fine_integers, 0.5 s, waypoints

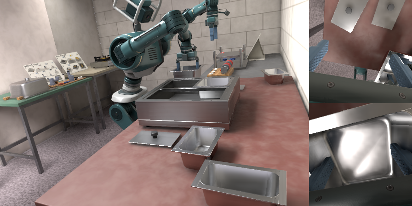R 294 47 126, -1 0 -100, 100 -5 -1, 103. L 421 231 298, 0 0 -100, 0 -100 0, 110. Base. Camera 698 -1274 383, -43 86 -29, 90 40 -14
29419,4728,12619,-22698,-21661,153,10294,42149,23147,29789,31408,6,2,11000,0,0,0

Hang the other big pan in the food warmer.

33783,-2725,19101,-22605,-21773,138,10875,42124,23153,29768,31410,15,3,11000,-9,-9,0
